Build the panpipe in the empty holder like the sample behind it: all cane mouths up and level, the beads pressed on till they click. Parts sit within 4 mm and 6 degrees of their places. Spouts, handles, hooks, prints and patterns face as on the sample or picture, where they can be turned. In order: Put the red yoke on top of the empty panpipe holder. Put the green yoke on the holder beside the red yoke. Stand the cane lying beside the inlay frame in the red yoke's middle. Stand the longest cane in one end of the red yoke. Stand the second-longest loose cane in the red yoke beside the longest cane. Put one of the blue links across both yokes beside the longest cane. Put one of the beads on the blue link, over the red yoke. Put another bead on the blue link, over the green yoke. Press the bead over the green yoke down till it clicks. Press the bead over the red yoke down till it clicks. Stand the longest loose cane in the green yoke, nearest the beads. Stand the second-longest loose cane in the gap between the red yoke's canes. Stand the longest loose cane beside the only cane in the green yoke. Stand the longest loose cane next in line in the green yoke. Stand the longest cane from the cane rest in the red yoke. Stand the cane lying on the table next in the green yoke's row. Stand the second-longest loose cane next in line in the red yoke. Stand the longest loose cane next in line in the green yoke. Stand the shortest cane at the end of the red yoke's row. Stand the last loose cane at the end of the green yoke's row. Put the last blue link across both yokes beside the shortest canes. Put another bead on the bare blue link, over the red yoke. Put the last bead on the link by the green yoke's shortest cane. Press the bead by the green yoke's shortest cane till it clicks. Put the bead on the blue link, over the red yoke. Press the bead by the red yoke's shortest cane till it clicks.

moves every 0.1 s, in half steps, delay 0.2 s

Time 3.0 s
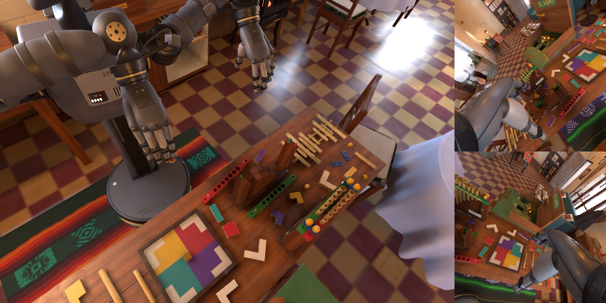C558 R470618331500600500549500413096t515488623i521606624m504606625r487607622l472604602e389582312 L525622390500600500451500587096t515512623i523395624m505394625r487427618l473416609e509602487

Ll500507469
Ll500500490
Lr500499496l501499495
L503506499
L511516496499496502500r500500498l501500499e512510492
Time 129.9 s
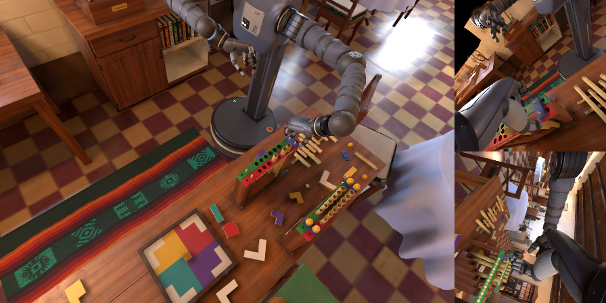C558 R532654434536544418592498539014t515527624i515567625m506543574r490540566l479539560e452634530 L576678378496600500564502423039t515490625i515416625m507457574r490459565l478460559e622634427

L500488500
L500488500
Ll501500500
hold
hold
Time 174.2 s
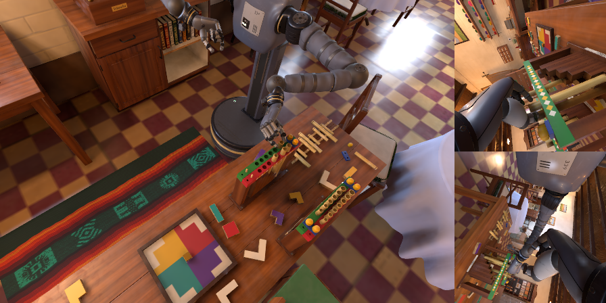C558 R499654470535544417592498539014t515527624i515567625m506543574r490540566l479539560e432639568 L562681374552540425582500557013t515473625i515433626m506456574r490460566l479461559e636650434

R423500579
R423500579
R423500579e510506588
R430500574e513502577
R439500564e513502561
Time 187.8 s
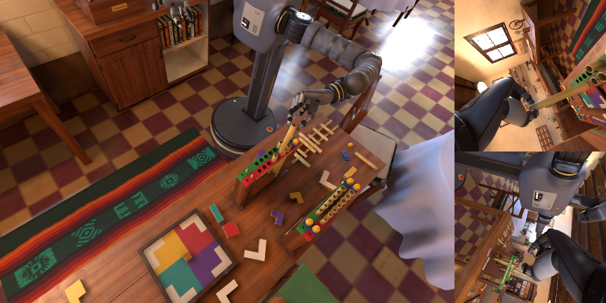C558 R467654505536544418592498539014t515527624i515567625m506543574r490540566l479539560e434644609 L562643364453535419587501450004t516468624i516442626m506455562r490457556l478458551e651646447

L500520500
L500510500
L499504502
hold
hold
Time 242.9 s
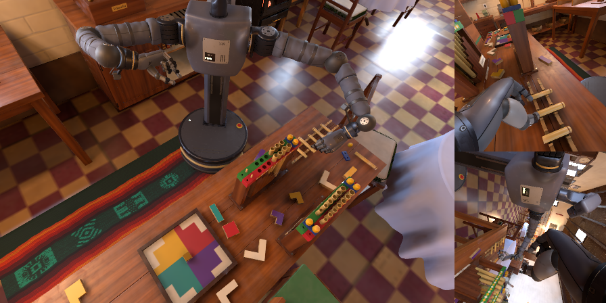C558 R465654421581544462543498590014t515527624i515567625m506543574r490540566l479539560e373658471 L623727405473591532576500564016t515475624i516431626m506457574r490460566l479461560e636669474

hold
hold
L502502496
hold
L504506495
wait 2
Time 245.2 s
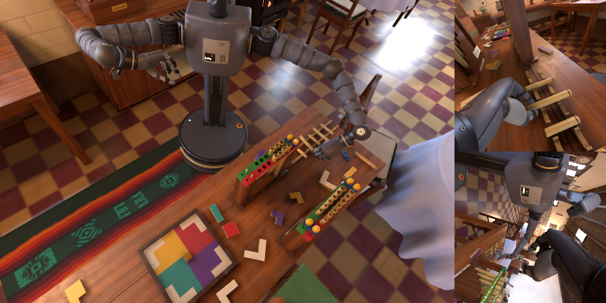C558 R464654421581544462543498590014t515527624i515567625m506543574r490540566l479539560e373659471 L624740404473591533577500564003t515468624i516442626m506456573r490460564l479461558e633673468

L502496496m500500497l501499498
L502488496m500500497r500500497l500500498
L499472497
L499456497500498496500m500500497r499500497l500500498
L497438496496494489500
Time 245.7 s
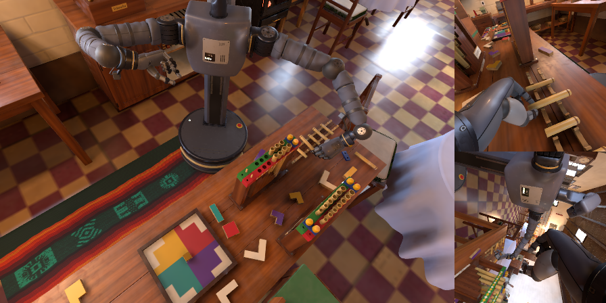C558 R464654421581544462543498590014t515527624i515567625m506543574r490540566l479539560e373659471 L625738404473590533577500564003t515467624i516442625m506456568r491460560l479460555e633673468

L492428494492492483500m500500497r500499498l500499498
L486418491489488475500
L482414487489486471500t502488496m500499498l500499499
L474412484488484468500r499499499l500499499
L470414479488484468500
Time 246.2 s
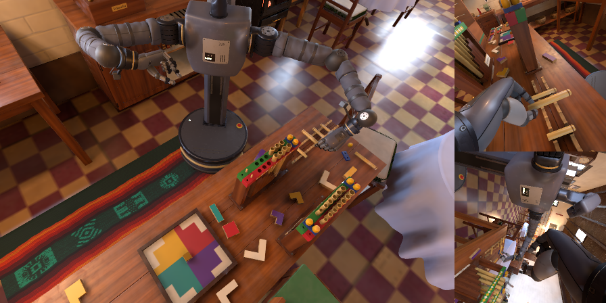C558 R464654421581544462543498590014t515527624i515567625m506543574r490540566l479539560e373659471 L623721403483595527573494569003t515467624i516442625m506456564r490459557l479460552e637667478

L464414477487484467500
L461414475487484467500t502488497r500498499
L458412472488484468500
L453414469488484468500e491476476
L450414466488484468500e488466468
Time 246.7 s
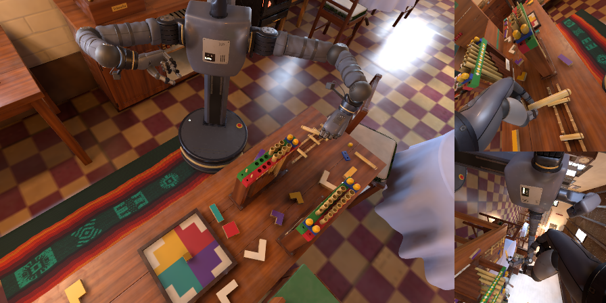C558 R464654421581544462543498590014t515527624i515567625m506543574r490540566l479539560e373659471 L616697398509599514558484580003t515467624i516442625m506455563r490458556l478459551e638664482

L446414464488484468500
L443416462488484468500
L440418459488484470500
L438420458488486470500
L437424455488486468500e450438441
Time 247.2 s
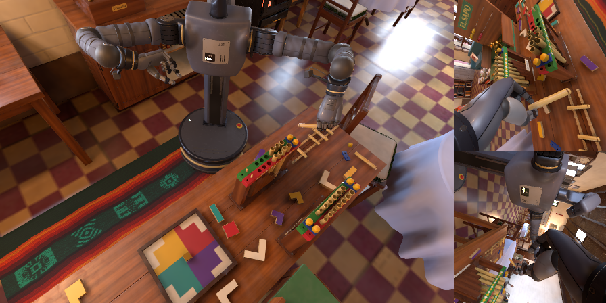C558 R464654421581544462543498590014t515527624i515567625m506543574r490540566l479539560e373659471 L603673389536593506540479589003t516467624i516442625m506455563r490457556l478459551e632655467

L435432454488486468500
L432444453488484468500
L426462450488484468500
L424478445487486467500
L421490443487486467500
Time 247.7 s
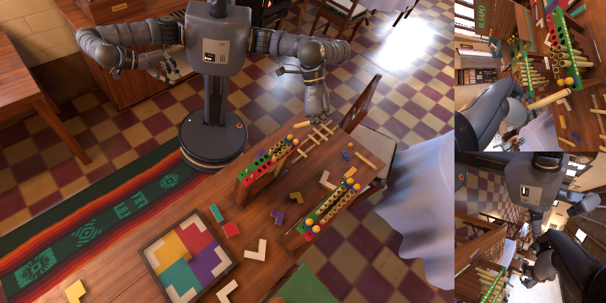C558 R464654421581544462543498590014t515527624i515567625m506543574r490540566l479539560e373659471 L587653378560580502521482596003t516467624i516442625m506455563r490457556l478459551e616640448

L419498442487484467500e406466452
L416506439487484467500e397472456
L414512438487486467500
L419522442489488471500
L430528447489490475500
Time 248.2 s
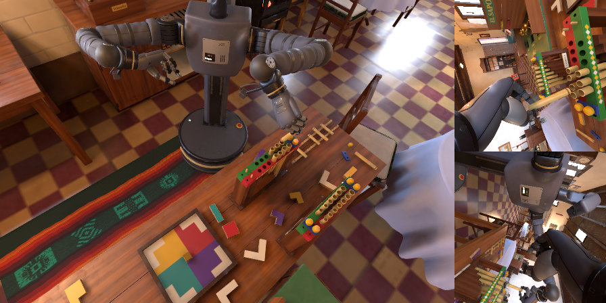C558 R464654421581544462543498590014t515527624i515567625m506543574r490540566l479539560e373659471 L566649365580559504502490600003t516467624i516442625m506455563r490457556l478459551e589632433

L450526461493492481500
L468520474494496489500
L486512487498498495500
L496506494
L500502496
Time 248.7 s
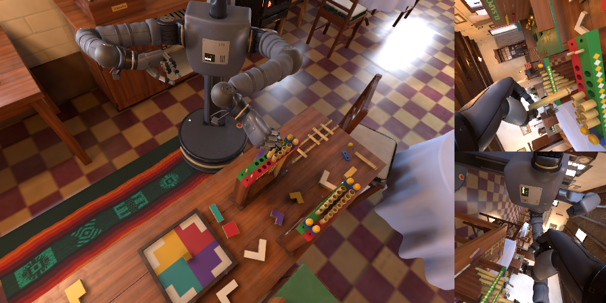C558 R464654421581544462543498590014t515527624i515567625m506543574r490540566l479539560e373659471 L551653354590543508492499600003t516467624i516442625m506455563r490457556l478459551e564636425

hold
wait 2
L498504495
L496504494
hold
hold
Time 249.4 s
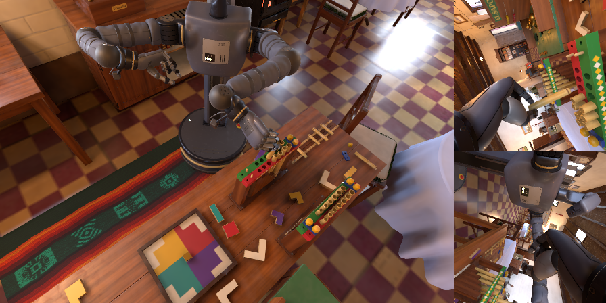C558 R464654421581544462543498590014t515527624i515567625m506543574r490540566l479539560e373659471 L550653354590542508492499600003t516467624i516442625m506455563r490457556l478459551e563636424

hold
L500504496499500497500
L500504496500500496500
L500506496502500492500
L498506495501500489500
L498510495500500487500
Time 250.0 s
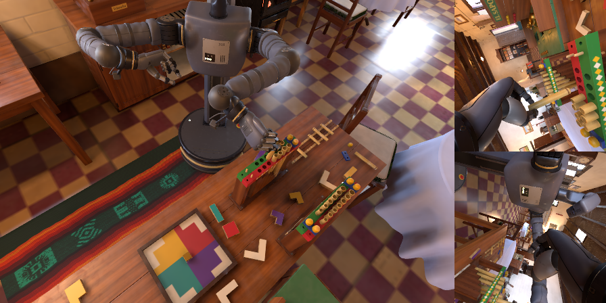C558 R464654421581544462543498590014t515527624i515567625m506543574r490540566l479539560e373659471 L550654353591541508492500600003t516467624i516442625m506455563r490457556l478459551e563636424

L499514497500500487500
L501522498501500489500
L502528496501500494500
L500532496
L498530495e512492503
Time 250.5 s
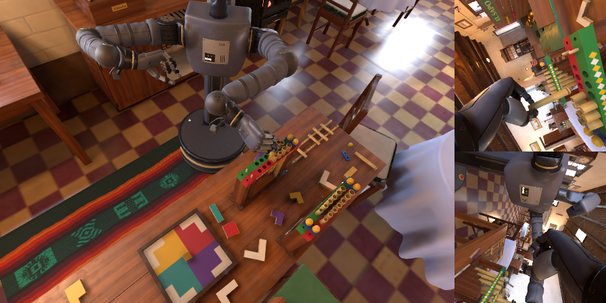C558 R464654421581544462543498590014t515527624i515567625m506543574r490540566l479539560e373659471 L550656354595531507492501600003t516467624i516442625m506455563r490457556l478459551e562638424

L498522495
L500512496
L500506496
L500504496
hold
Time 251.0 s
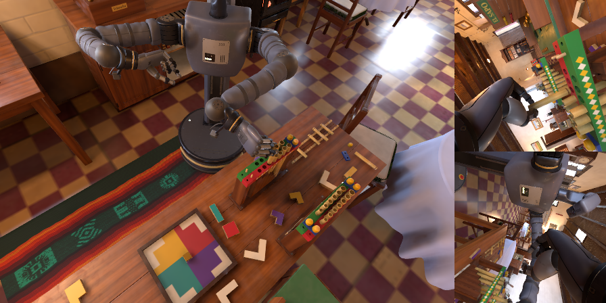C558 R464654421581544462543498590014t515527624i515567625m506543574r490540566l479539560e373659471 L550661354595530508492501600003t516467624i516442625m506455563r490457556l478459551e562640423

hold
L498506495t501487496i502510497
L500510496
L498514495
L499516497
L497518496503500499500
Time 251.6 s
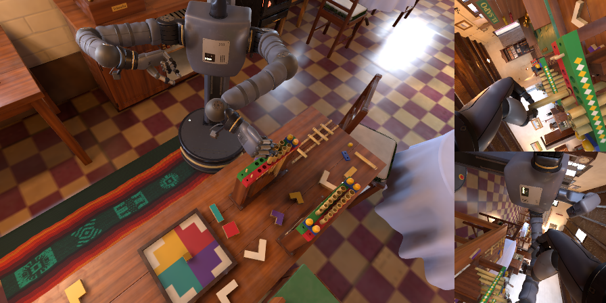C558 R464654421581544462543498590014t515527624i515567625m506543574r490540566l479539560e373659471 L550662354595530508492501600003t515466624i516441626m506455563r490457556l478459551e562640423

L500516496
hold
hold
hold
L497516496
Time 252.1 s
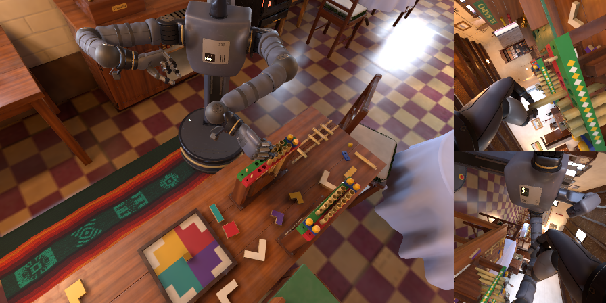C558 R464654421581544462543498590014t515527624i515567625m506543574r490540566l479539560e373659471 L550665354595529508492500600003t515466624i516441626m506455563r490457556l478459551e562642422

L499532497499500502500
L500556496
L500570496497500501500i501512496
L499566497
L499550497t501491497i501509497
L497532496t500497499i501503499
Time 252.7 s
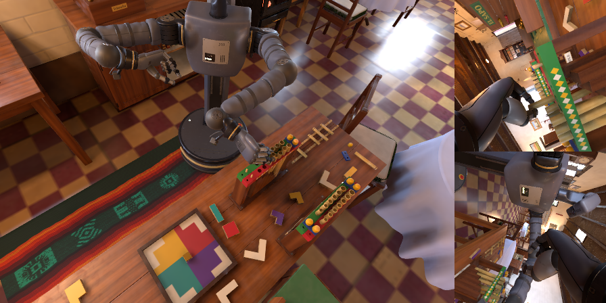C558 R464654421581544462543498590014t515527624i515567625m506543574r490540566l479539560e373659471 L550675354595530507492501600003t515466624i516441626m506455563r490457556l478459551e563647421

L498518495t500501500i501499500
Lt500502500i500498500
Lt500503500i500497500
Lt500504500i499496500
Lt500502500i499496500m500500502r500501501l500501501
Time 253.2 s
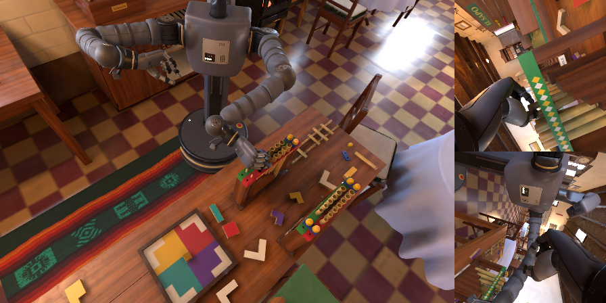C558 R464654421581544462543498590014t515527624i515567625m506543574r490540566l479539560e373659471 L550682354595530507492502600006t515468624i516439626m506455563r490457556l478459551e563651420

Li499498500m500499504r500501502l501502503
L499498497m500501506r500502506l501502505
L499490497m500501503r500501504
L504476497499498502500m500502505r500501507e514466509
L509466500496496503500t500502500i500499499m500501505r500501505l500499503
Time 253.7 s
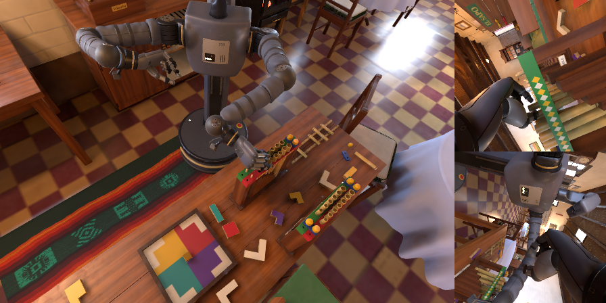C558 R464654421581544462543498590014t515527624i515567625m506543574r490540566l479539560e373659471 L550682354595530507492501600011t515471624i515435626m506455567r490458559l479461554e563651420

L521460503491492505500t500505500i500496499m500500505r500501503
L535462510484488506500r500500502l500500502
L553468514479482508500r500500501
L562478518476478509500l500500501e555460523
L568486520473476510500l500500501e552452526
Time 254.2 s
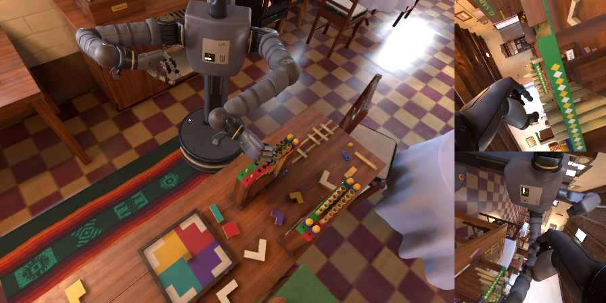C558 R464654421581544462543498590014t515527624i515567625m506543574r490540566l479539560e373659471 L554672356594534510486508599015t515475624i515432625m506456574r490460565l478460558e567645422

L567492522473476512500e553454529
L567498522473476512500e552458531
L569500523473476512500e549458532
L569502523473476512500e548460534
L567504522473476512500e548464534
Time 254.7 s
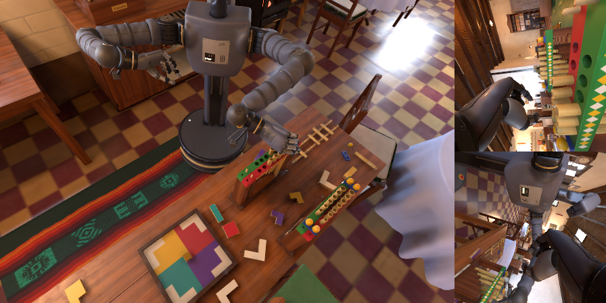C558 R464654421581544462543498590014t515527624i515567625m506543574r490540566l479539560e373659471 L572669362586547519465529589017t515476624i515431625m506456574r490460566l478461559e578637426

L567506522473476510500e548470534
L569510523473476510500e549474536
L569516523473476512500e554482536
L569518523473476512500e556486537
L569524523473476512500e556492537
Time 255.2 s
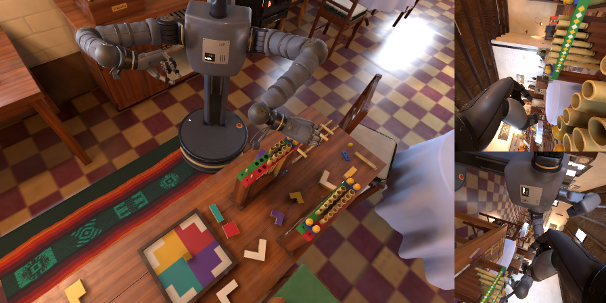C558 R464654421581544462543498590014t515527624i515567625m506543574r490540566l479539560e373659471 L590670370576560523444544570017t515476624i515431625m506456574r490460566l478461559e588631433

L569530523473476512500e558500536
L569538523473476510500e562508538
L568544525473476510500e564516538
L568550525473476512500e566524539
L569550523473476512500e566524544
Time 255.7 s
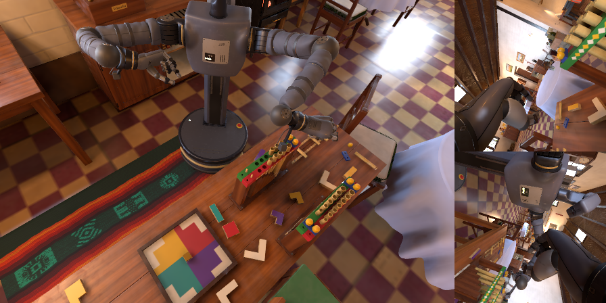C558 R464654421581544462543498590014t515527624i515567625m506543574r490540566l479539560e373659471 L608677376564574521426552542017t515476624i515431625m506456574r490460566l478461559e600632439

L570552524473476510500e563526545
L570552526473476510500e561528548
L568552525473478512500e560528552
L568552525473478512500e558530556
L569552528473476512500e553528556
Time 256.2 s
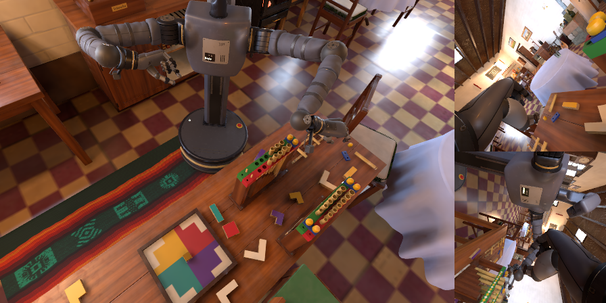C558 R464654421581544462543498590014t515527624i515567625m506543574r490540566l479539560e373659471 L626690384552585514414550511017t515476624i515431625m506456574r490460566l478461559e614641446

L569552528473476510500e552530559
L568554525473476510500e553546562
L570554526473476512500
L571552527473476512500
L569552528473478512500
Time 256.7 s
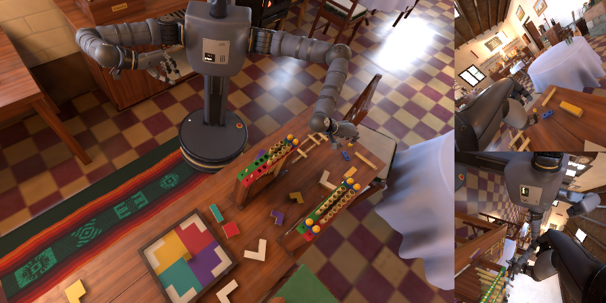C558 R464654421581544462543498590014t515527624i515567625m506543574r490540566l479539560e373659471 L644704391541591501410540481017t515476624i515431625m506456574r490460566l478461559e625650456

L567554527473478510500
L567554527472476509500e533544562
L567554527472476509500e529536566
L571554528473476512500
L563550525475478511500
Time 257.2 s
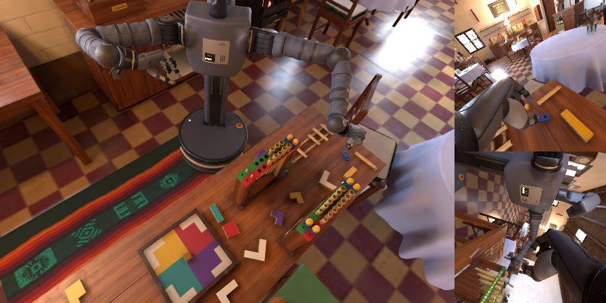C558 R464654421581544462543498590014t515527624i515567625m506543574r490540566l479539560e373659471 L662717398532593485414522453017t515476624i515431625m506456574r490460566l478461559e633660467

L558546523476480509500
L543536518481486507500
L528524511489492504500
L514512502495496502500
hold
